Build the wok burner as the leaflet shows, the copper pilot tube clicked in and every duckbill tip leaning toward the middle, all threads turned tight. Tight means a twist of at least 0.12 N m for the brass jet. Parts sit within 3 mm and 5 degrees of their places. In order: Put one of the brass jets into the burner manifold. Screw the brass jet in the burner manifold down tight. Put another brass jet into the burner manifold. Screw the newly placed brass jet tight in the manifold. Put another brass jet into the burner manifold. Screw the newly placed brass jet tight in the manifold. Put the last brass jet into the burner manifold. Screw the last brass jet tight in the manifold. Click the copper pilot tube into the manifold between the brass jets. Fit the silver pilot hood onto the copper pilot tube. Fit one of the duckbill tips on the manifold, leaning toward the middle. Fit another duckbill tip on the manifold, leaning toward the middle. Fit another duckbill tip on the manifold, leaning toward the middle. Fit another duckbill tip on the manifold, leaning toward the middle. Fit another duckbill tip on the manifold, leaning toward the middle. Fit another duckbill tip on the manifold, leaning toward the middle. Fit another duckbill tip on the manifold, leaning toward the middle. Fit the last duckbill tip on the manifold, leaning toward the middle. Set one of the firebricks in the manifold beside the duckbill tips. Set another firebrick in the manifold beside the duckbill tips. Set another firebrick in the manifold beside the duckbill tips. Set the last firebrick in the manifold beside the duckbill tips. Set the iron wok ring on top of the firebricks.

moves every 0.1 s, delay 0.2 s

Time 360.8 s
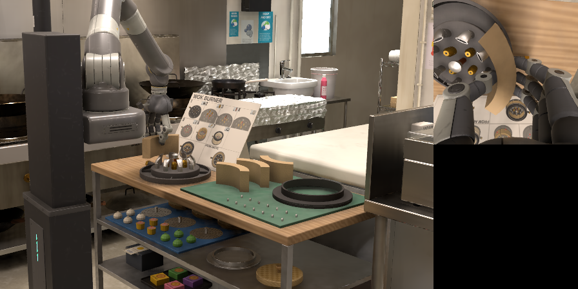C512 R445628863497600502434497575026t500476675i530522677m500525678r470522677e411489800

hold
R500496499
hold
hold
R500499499
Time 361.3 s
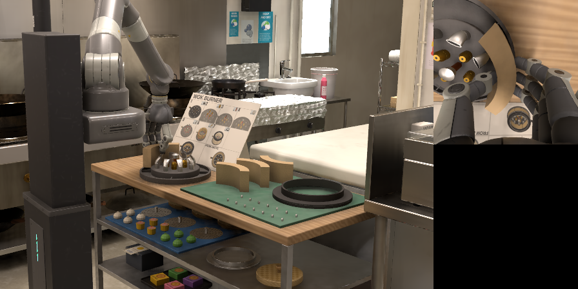C512 R446635862497600502434497575026t500476675i530522677m500525678r470522677e413493803

R500501499
R500501499
R500500500
R499499500
R499499500
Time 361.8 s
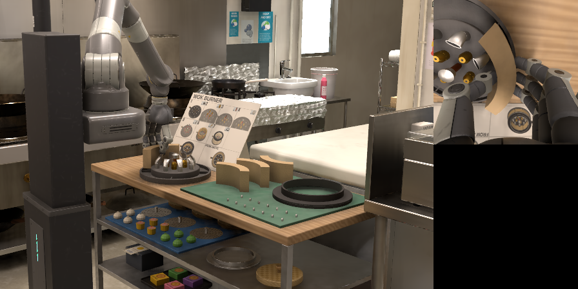C512 R446636862497600502434497575026t500476675i530522677m500525678r470522677e413493804

R499500500
R500502499
R500504499
R501504499
R501501499
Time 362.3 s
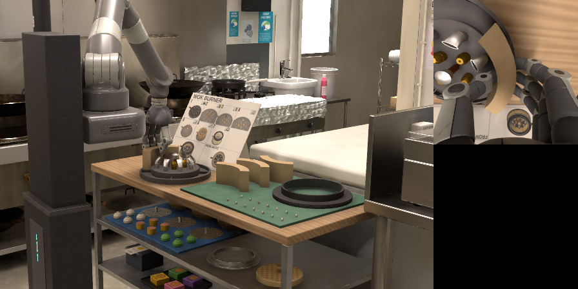C512 R445637862497600502434497575026t500476675i530522677m500525678r470522677e413494804

hold
Rt500525490m500481493
hold
R500501500t500519493i500491497m500486495r500491497
R500500500t500507498i500497499m500495499r500497499
R500500500500500500500t500499500i500501500m500501500r500501500
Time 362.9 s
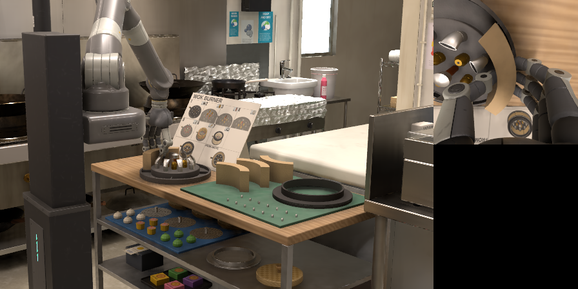C512 R446639862497600502434496575026t500475675i530521677m500525678r470521677e414495805

R500500500t500498500i500502500m500502500r500502500
Rt500497500i500503500m500503500r500503500
Rt500497500i500504500m500504500r500504500
Rt500494500i500506500m500505500r500507500
Ri500506501m500503500
R500499499t500497500
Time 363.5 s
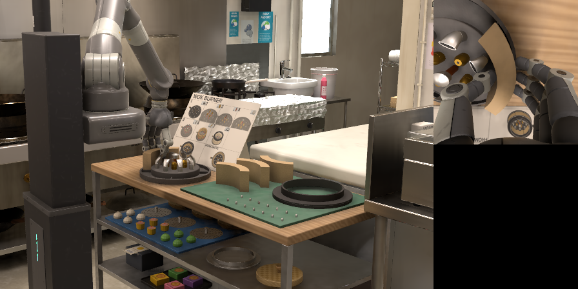C512 R446639862497600503434496575035t500471676i530526677m500529678r470526677e414495805

hold
Ri500501500
Rr500501501
R500497500
R500492500
R502482499500501500500e494490492
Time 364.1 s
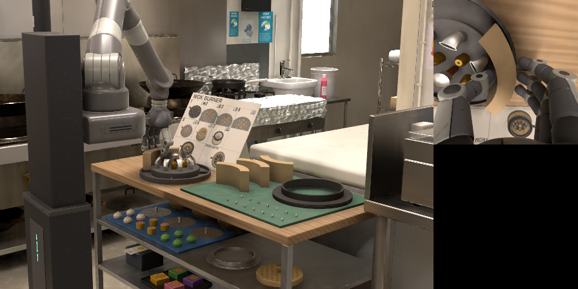C512 R446639862497600502434496575041t500467676i530531678m500531678r470531678e414495805

R506472497500502500500e494484488
R518465492500506500500
R534464486500511500500
R548476481500516500500
R554490478499518500500
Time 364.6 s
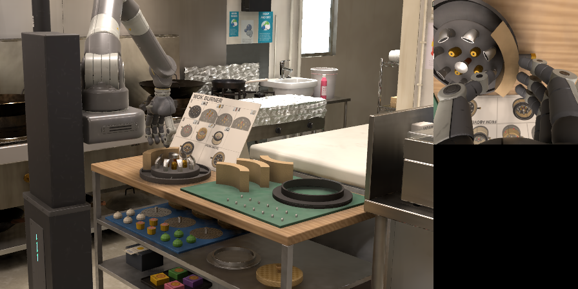C512 R451625860498600503439496579041t500467676i530531678m500531678r470532678e413488800

R556499477499518500500e522503502
R557502477500519500500e524506504
R557503477500519500500e526508504
R558503477500518500500t500499500i500501500e527510504
R557503476500518500500e528511504
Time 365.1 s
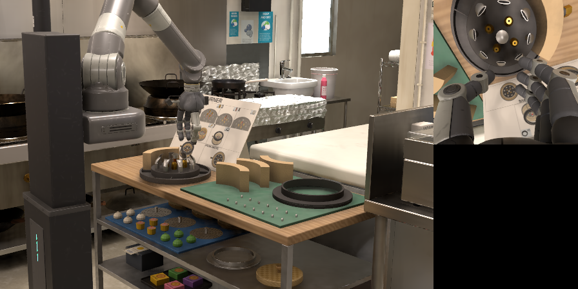C512 R481621848499600504470496595041t500467676i530531678m500531678r470532678e424486797

R557503477500519500500
R557503476500519500500
R557503477500518499500
R557503477500518499500e530518503
R557503477500519499500e531521502
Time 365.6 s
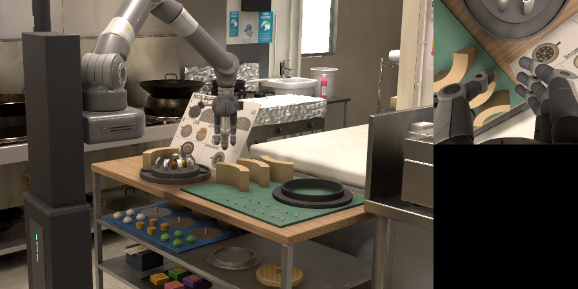C512 R513623835499600504505497600041t500467676i530532678m500531678r470532678e441492799

R557503477500519500500e533522499
R557503476500518500500e535523497
R555505477500518499500e535524496
R551507479501517499500e533525494
R538510485501513499500
